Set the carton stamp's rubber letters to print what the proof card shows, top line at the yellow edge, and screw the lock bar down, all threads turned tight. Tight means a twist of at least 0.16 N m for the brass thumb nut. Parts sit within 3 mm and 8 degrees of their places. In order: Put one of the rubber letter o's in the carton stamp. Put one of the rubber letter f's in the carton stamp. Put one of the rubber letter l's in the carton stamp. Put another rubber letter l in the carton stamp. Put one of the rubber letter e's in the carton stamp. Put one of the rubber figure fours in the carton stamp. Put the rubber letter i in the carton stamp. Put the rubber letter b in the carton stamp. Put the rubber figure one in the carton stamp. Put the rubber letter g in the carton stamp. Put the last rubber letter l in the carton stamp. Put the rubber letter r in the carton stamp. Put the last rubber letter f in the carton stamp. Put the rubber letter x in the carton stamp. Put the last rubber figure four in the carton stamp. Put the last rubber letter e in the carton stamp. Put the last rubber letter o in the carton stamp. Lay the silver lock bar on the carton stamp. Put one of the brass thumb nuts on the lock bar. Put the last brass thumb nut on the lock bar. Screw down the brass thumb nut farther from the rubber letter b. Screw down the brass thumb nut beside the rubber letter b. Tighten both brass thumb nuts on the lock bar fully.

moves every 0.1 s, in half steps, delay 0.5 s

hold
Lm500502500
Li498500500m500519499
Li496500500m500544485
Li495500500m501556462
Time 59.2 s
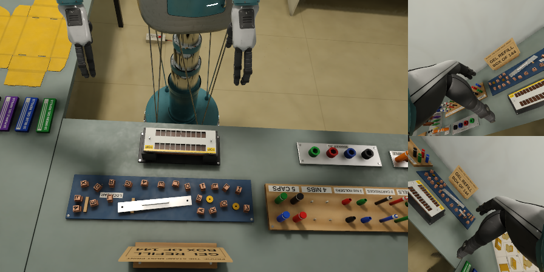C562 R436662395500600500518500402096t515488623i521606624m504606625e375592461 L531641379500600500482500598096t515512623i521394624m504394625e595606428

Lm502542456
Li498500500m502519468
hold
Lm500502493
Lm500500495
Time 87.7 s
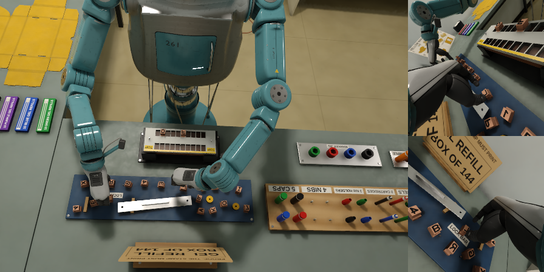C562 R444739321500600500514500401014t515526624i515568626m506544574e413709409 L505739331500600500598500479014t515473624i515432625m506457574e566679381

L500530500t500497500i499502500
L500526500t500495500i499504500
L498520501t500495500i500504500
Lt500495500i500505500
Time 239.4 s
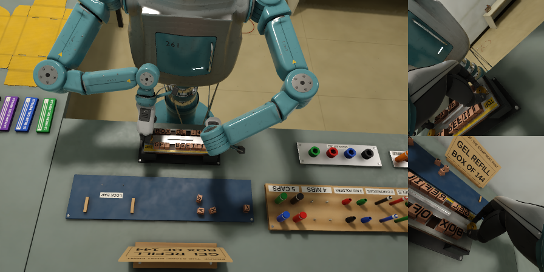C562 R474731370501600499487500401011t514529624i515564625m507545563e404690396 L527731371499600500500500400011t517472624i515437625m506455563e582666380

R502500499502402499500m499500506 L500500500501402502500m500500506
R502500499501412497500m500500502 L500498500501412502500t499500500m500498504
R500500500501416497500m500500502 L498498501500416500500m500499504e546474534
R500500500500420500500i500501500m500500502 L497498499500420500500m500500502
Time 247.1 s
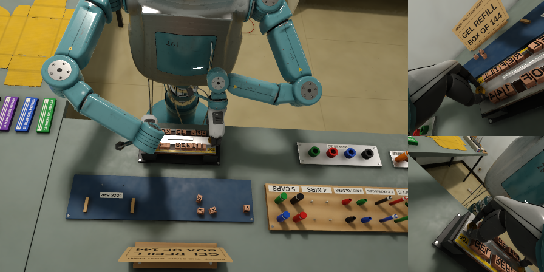C562 R474732371500600499496501600008t516530624i515562625m506544572e420669381 L528732371500600499483501598009t515470624i516436625m506457573e597688394

R502498499499610498500 L499498498500610500500t500489497i501510497m500500497e559434528
R502498499499602498500m500500497 L497498499500602500500t500487496i501511496m500500497e532430507
R502498499501590497500 L497496499501590502500i502512496m500500497
R502498499501582497500e450486539 L497498499503582501500i502511497
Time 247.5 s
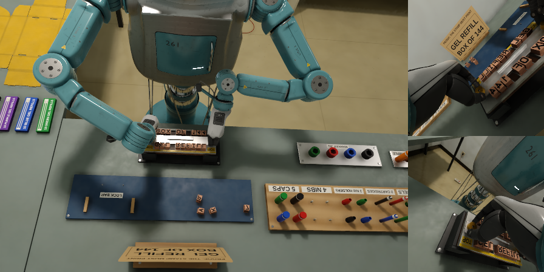C562 R474732371500600499534501594008t514530624i515562625m507544568e414670383 L527732370500600500520500598008t516470624i516436625m507457569e604684397

R502498499499580498500t503515496m500501498 L497498499503580501500m500499498
R501498497500580500500 L498498501500580500500t500486496
R501498497500578500500 L497498503500580500500e475510477
R501498496500580500500e481512524 L497498503500580500500e468536477
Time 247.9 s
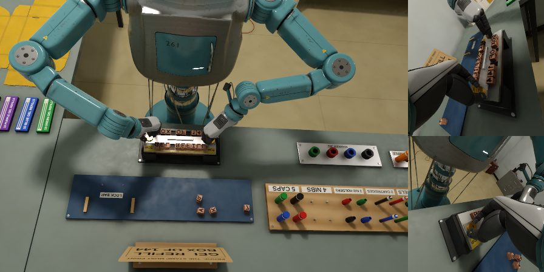C562 R474732371499600499589501545008t514530624i515562625m507544565e397670393 L527732371501600499582499557008t516469624i515437624m507456565e616671402

R499498496499582498500 L497500503503582501500
R499498496499586498500 L499500503502586499500
R499498496499594498500 L499500503502596499500
R497500499498604501500 L499500504501604497500
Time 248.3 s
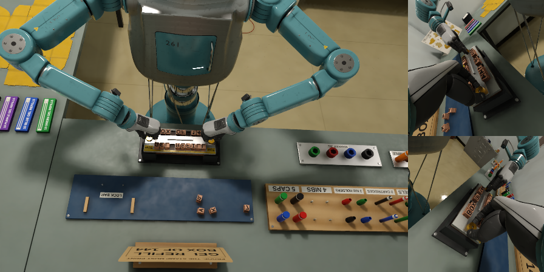C562 R474732371499600500599501489009t514529624i515562625m507545563e388667400 L527731370501600499600499503008t516469624i516437625m507456563e614663398

R497500499498612501500e557560469 L499500504501612497500e411500449
R498500501497614499500 L499500503501614497500
R498500501497596499500 L499500503501596497500e421486465
R498500501500570500500t503512497i502490497 L499500503501572497500t499489497i501509497
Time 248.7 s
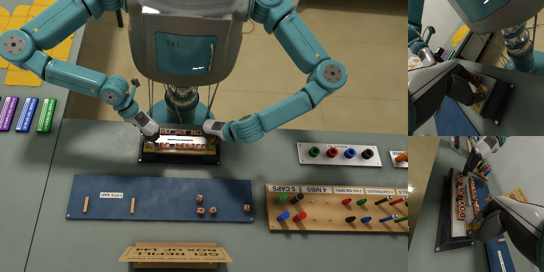C562 R474732370499600501576501435009t515530624i515562625m507545563e385672404 L527731370500600499584499446008t516469624i516437625m507455563e606669393

R498500501501540502500t501505499i501496499 L501498504501540497500t499496499i500503499
R498498501501512502500t500499500i500501500 Lt499500500i500499500
R500492500501482502500e485480499 L499492503499484498500t499501500i500499500
R500486500500456500500t500498500i499501500e458462509 L499486503499456498500t500502500i501498500
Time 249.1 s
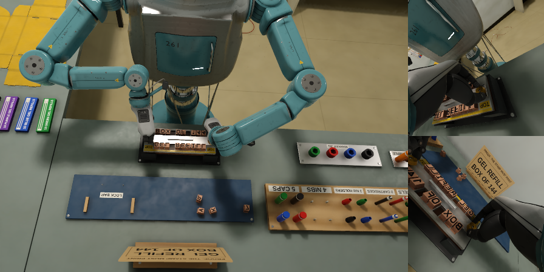C562 R474732370501600500508500400009t515530624i515562626m507545563e396684399 L527732370499600499522499402008t517469624i516437625m507455563e589670383

R500484500500424500500t500498500i500502500e432448525 L501484502500424500500t500502500i500498500
R500486500501398502500t500496500i500505500m500500501e418438538 L501488502500400500500t500503500i500497500m500501503e583496534
R501490497500386500500t500497500m500499505e425434540 L500492500501390502500m500500506e590494542
R501494497502388499500m500498508e446434528 L498494501501390502500t499502500i499498501m500500506e587492547
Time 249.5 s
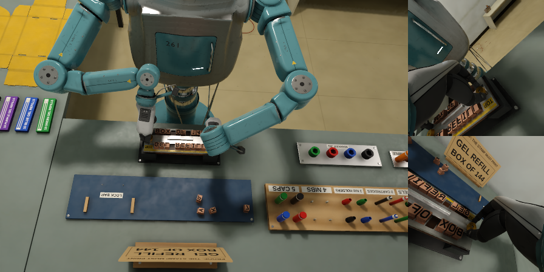C562 R474731370500600500485500401011t515529625i516564626m507545563e404690396 L528731371500600500499500400010t516471625i515436625m507455563e582668380

R501498497502396499500t501500500m500498507 L498498501501396502500m500500506
R502498499501406497500m500500506e489450498 L500498500501406502500i500499500m500500502
R503498501501414497500m499500504 L500500500501414502500m500500502
R500498500499416498500 L499500498500416500500m500500502
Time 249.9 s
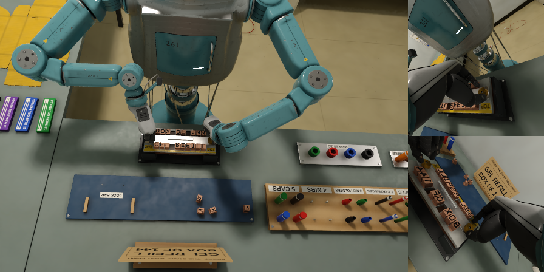C562 R474729370499600500543501410015t514526625i515567626m507545563e392680400 L527728371501600499555499416013t516473624i516434625m507456564e593667384

R501500502499416498500m500500502 L499500498500418500500
R501500504500416500500 L499498498501418502500m499500502e525512527
R499500504500414500500 L499498498501416502500m499500502e518536525
R499502503502412499500 L503500497500412500500
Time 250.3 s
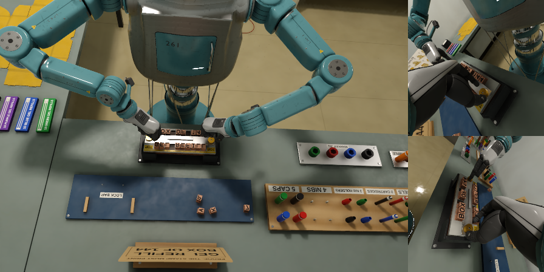C562 R474728370499600500592501461016t515525625i515569626m507543572e385668403 L527728371501600499597499474016t515474624i515432625m507456570e609665394

R500502500502406499500 L503500497498404501500
R500502500500398500500 L501502497498396501500m500500501
R500506500498390501500e585500448 L500506500499388503500
R497512499498384501500t500501500i500498500 L500514500498384501500t500499500i500499500
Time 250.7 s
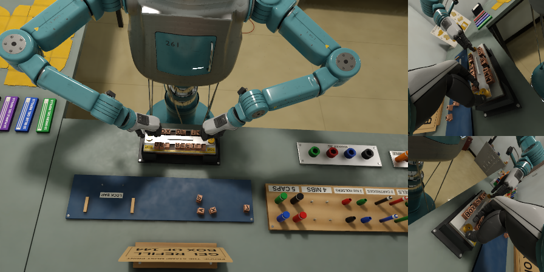C562 R474728371499600499598501520016t515525625i515569626m506543574e389666398 L527728371501600500595499532016t515475624i515432625m506456573e616664400

R497516499499398503500t500506500i500493500 L500516500498396501500t500495500i500504500e415562461
R500516500501422502500 L500516500497420499500e426546472
R500512500499452503500t500505500i500493500 L500512500499452498500t500495500
Rt500501499i500497499 L500508500501480497500t500496500i500504500
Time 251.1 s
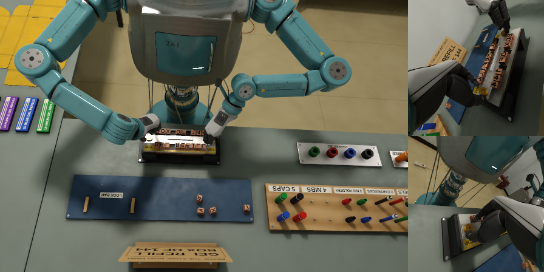C562 R474728371501600500562500579016t515525625i515569626m507543574e402669389 L528728371501600500551499586016t515475624i516431625m506457574e614674401

R498502501498496501500t500506498i501492498m500500499 Lt500501500i500504500
Rt500512497i502487496m500500497 Lt500496499i500503499
R499502498500500500500i502489496 Lt501490497i501508497m500500497
Rt500507498i501493498m500500497 Lt502484495i502512496
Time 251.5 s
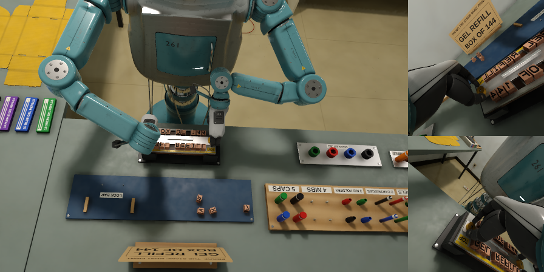C562 R474731371500600500501500600010t516528625i515564626m507543574e418669381 L527731371499600499487501599010t515471625i516434625m506457574e599686394

Rm500500497 L500500500m500500497
R500500500500514500500m500500497 L500500500500514500500t501486496i501512497m500500497
R500500500500536500500m500500497 L500498500500536500500m500500497
R500500500500566500500m500500497e451502518 L499498498500566500500i501513496m500500497
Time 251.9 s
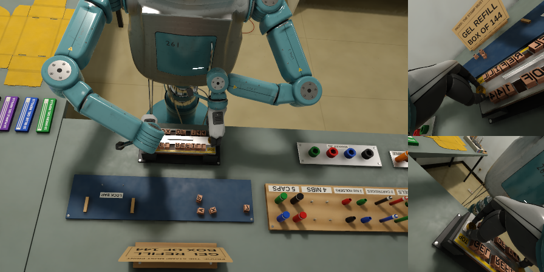C562 R474732371500600500496500600009t515529624i515562626m507544572e420669381 L528732371500600500482500598009t515470625i516436625m506457574e596688394

R502500499500594500500t502507499m500500497 L499498498500594500500
R502500499500608500500e413500542 L499498498500608500500m500500497e580434539
R500500500499610498500t502508499i501491498m500501497 L499496498500612500500
R500500500499604498500t503511497i502490497 L497496499503604501500e539432514
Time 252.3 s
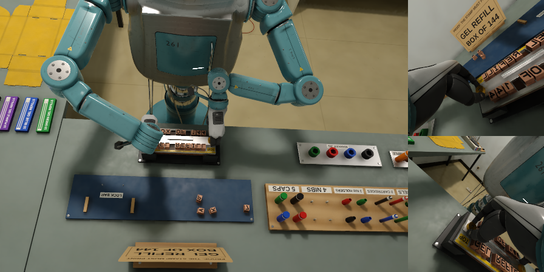C562 R474732371500600500503500600009t515529624i515562626m507544569e419669381 L528732371500600500489500599007t515468624i516436625m506456570e597687394

R502498499499592498500t503513497i502488497 L497496499501592502500m500500497
R502500499499584498500t503514496i502487496m500500499e448486538 L496498499501584502500
R502498499499580498500 L496498501501580502500
R500498500500580500500t503515496 L497498503500578500500m500499499
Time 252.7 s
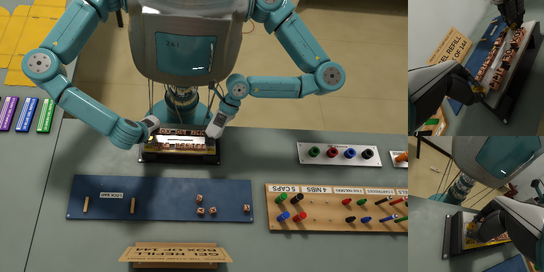C562 R474732371499600500565501576009t514529624i515562626m507544566e406670387 L528732370501600500554500584007t516468624i515436625m506456567e611678400

R501498497502578499500 L497498503500580500500
R501498497501580497500i502487495 L498498505500582500500e468528477
R499498498499582498500e485526524 L498498505501584502500
R499498498500584500500 L498500505503584501500
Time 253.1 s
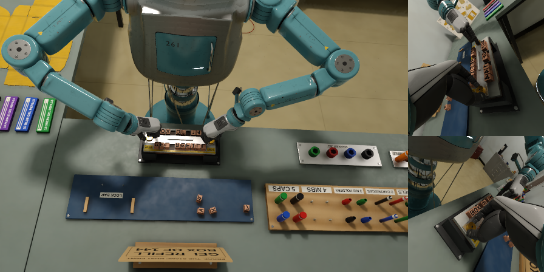C562 R474732371499600499598501520009t514529624i516561626m507545564e392668396 L527732370501600500594499534008t516469624i515437625m506456564e616666401

R499498496500592500500 L499500503502592499500
R499500498497602499500 L499500503501604497500
R497500499497612499500 L501500504499612498500
R498500501497616499500t504516495e575562460 L501500504499616498500e407496455
